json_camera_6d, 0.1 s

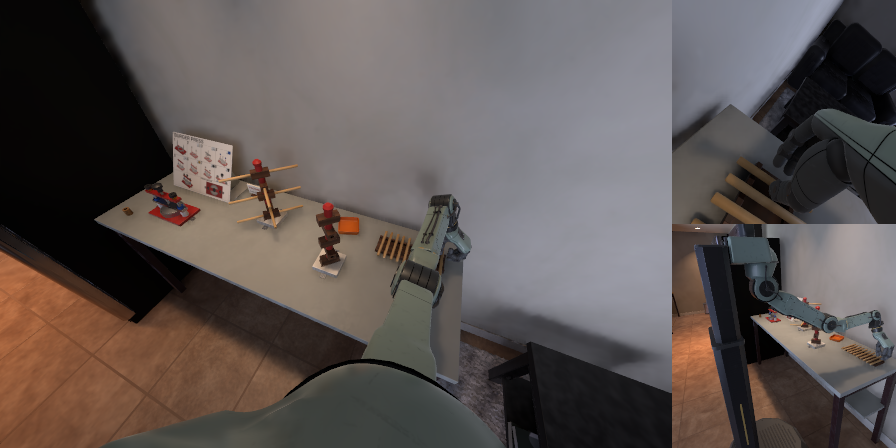R 447 120 911, -12 65 75, 91 37 -17, 18, tips 19 38 149, 31 75 150, 8 74 150, -14 48 80. Base. Head 23 46. Camera 798, 0 -70 -72
{"arm": {"position": [0.447, 0.120, 0.911], "rotation": [0.392, -0.663, 0.637, 0.912, 0.372, -0.173], "gripper": 0.018, "thumb": [0.019, 0.038, 0.149], "index": [0.031, 0.075, 0.150], "middle": [0.008, 0.074, 0.150], "ring": [-0.014, 0.048, 0.080]}, "base": [0.000, 0.000, 0.000], "head": [0.401, 0.800]}

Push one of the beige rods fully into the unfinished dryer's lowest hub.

{"arm": {"position": [0.448, 0.130, 0.919], "rotation": [0.392, -0.662, 0.639, 0.911, 0.375, -0.170], "gripper": 0.018, "thumb": [0.019, 0.038, 0.149], "index": [0.030, 0.075, 0.150], "middle": [0.008, 0.075, 0.150], "ring": [-0.014, 0.048, 0.080]}, "base": [0.000, 0.000, 0.000], "head": [0.401, 0.800]}
